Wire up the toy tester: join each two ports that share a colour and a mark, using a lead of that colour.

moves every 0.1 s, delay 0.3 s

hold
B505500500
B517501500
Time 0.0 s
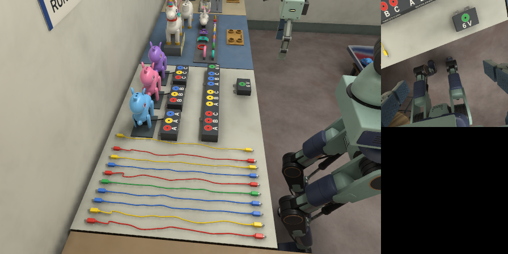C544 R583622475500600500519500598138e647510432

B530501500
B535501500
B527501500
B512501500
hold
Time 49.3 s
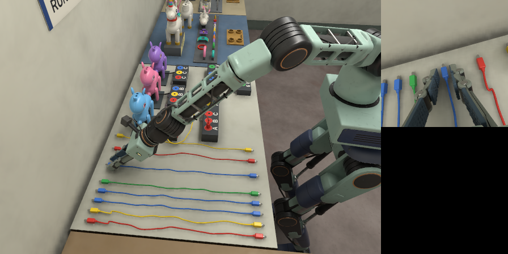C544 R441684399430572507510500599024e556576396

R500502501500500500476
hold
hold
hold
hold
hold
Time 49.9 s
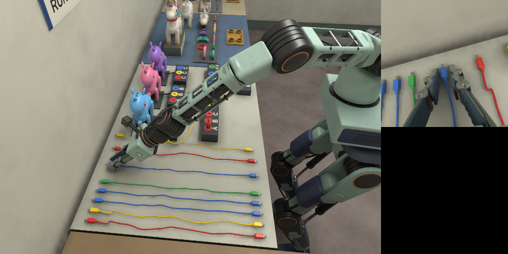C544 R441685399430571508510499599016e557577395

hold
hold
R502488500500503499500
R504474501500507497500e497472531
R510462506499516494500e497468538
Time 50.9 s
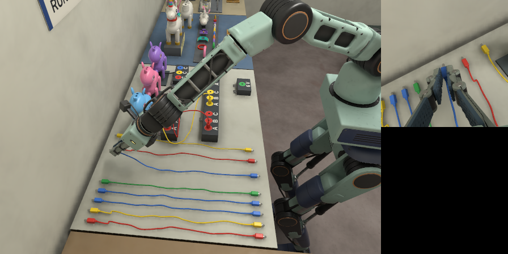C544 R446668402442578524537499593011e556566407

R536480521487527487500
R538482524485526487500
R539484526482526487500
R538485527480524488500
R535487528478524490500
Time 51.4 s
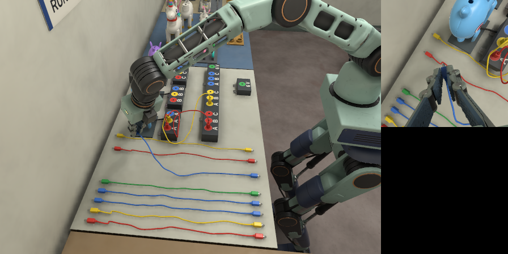C544 R463656411478593529580500560011e556560415

R530488528477525492500
R522489527478526494500
R515489526478527496500e516490548
R510490526478527499500
R506491528479526501500
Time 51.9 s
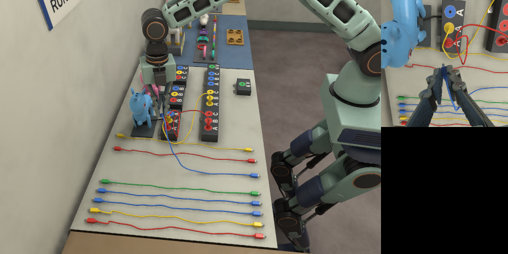C544 R481648425501600494598500518011e562549438

R504494531478525504500
R502500535477523506500
R502515543477515507500
R502531546479505508500
R501543535485499506500
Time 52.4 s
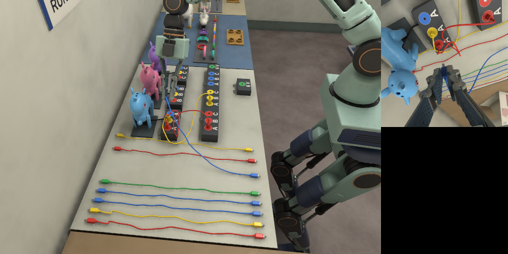C544 R486644440486589457595500469011e573543463

R500546520492497503500
R500540508e492535516
R501529503500499501500
R501514501
R500505500
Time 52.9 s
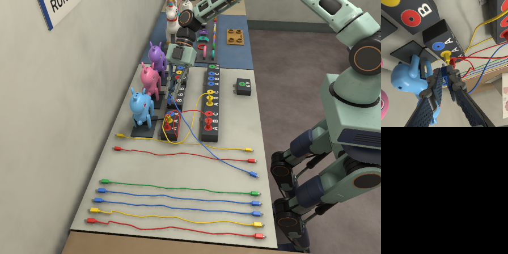C544 R487662457476572435593499464011e577563488

hold
hold
R500504500
R500508500
R500509500
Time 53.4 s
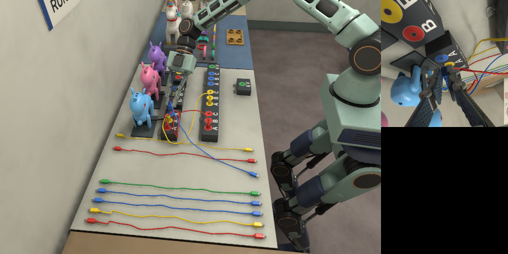C544 R487668458475572435593500464011e576569491

R500507500
R500505500
R500505500
hold
hold
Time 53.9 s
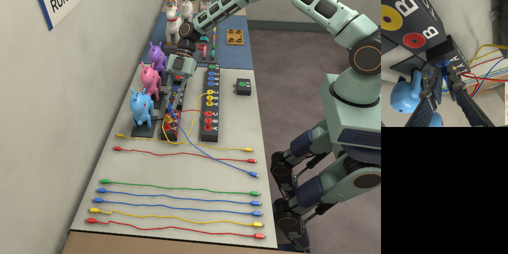C544 R487672458475572435593500464011e575571491

hold
R500508500
R500515500
R500518500
R500518500
R500519500
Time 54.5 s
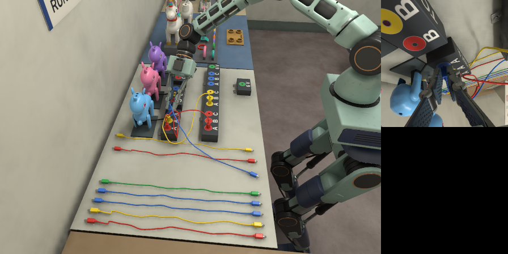C544 R487673458475571434593500464011e575572491

hold
hold
R500509499
R500500499
R500499499
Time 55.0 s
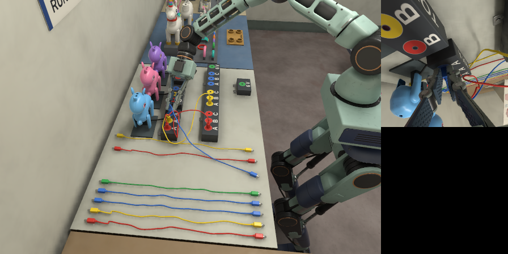C544 R487674458474570433593500464011e575575492

R500499500
R500499500
hold
hold
R500499500500500500515
hold
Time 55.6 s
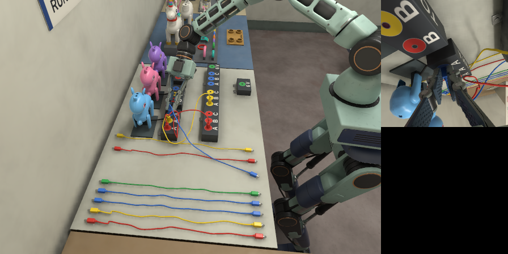C544 R487674458475572435593500464011e575572491

hold
hold
hold
hold
hold
hold
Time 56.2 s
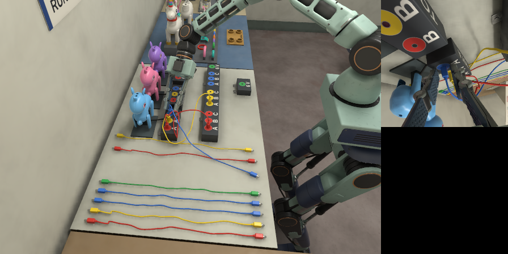C544 R487673458475572435593500464026e575572491

R503490508
R508479516500499500500
R515466520500496500500
R521459515500491500508
R528465493500483499500
R533479471499477499500
R536489457499474499500e498490491
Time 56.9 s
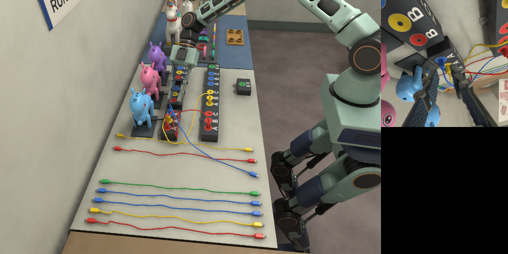C544 R491662465478572434595500468026e578567492

R537495455499475499500
R537497453499476500500
R536499453500476500500
R536500453500477499500
R537502452499477499500
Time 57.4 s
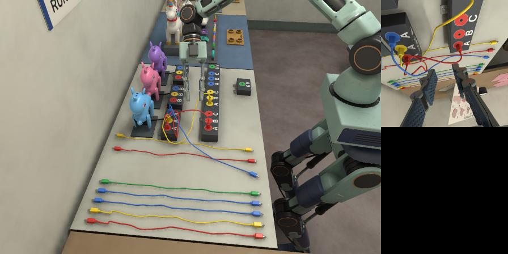C544 R510653447507571430600500510034e580558488

R537504453499477499500e489497483
R537505453499477499500e487499481
R537508453500477499500e485500478
R536512454500478500500
R535518454499479500500
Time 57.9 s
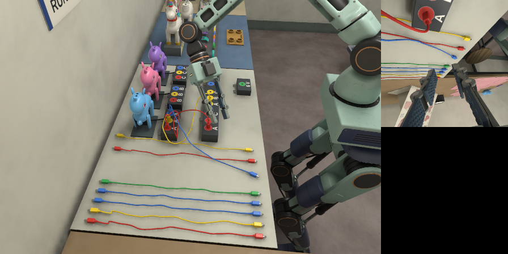C544 R530654421537571440586500551034e575553478

R533524457499480500500
R527530465500483499500
R520534474500488500500
R512532485500493500500
R505524494500497500500
